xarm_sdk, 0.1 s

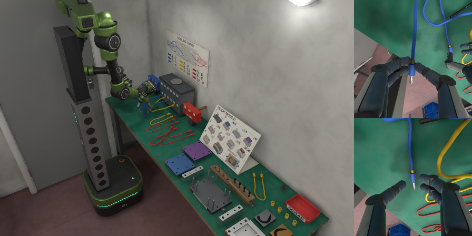R 352 -67 878, -3 -7 -100, 91 -40 0, 28, tips 0 -23 145, 12 22 147, -12 22 147. L 263 58 977, -8 -3 -100, 55 -84 -2, 8, tips 0 11 142, 12 -13 145, -12 -14 145. Base. Camera -433 -1836 2150, 43 70 -57, 85 -53 -1
right.set_servo_cartesian([351.5, -67.2, 878.5, -180.0, 4.4, 66.1])
right.set_gripper_position(188)
right.move_thumb(0.0, -23.1, 145.4)
right.move_index(11.5, 21.6, 146.7)
right.move_middle(-11.5, 22.2, 146.7)
left.set_servo_cartesian([262.5, 58.0, 976.8, -179.1, 5.0, 33.2])
left.set_gripper_position(51)
left.move_thumb(0.0, 11.1, 142.3)
left.move_index(11.5, -12.6, 145.1)
left.move_middle(-11.5, -14.4, 145.5)
base.move(0.0, 0.0, 0.0)

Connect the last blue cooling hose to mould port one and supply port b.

right.set_servo_cartesian([351.5, -68.2, 854.4, -179.9, 4.6, 66.1])
right.set_gripper_position(190)
right.move_thumb(0.0, -23.7, 145.2)
right.move_index(11.5, 22.2, 146.4)
right.move_middle(-11.5, 22.3, 146.7)
left.set_servo_cartesian([262.6, 58.0, 976.9, -179.1, 4.9, 33.2])
left.set_gripper_position(0)
left.move_thumb(0.0, -9.8, 131.3)
left.move_index(11.5, 4.5, 137.0)
left.move_middle(-11.5, 5.5, 136.5)
base.move(-0.2, -0.1, 0.0)
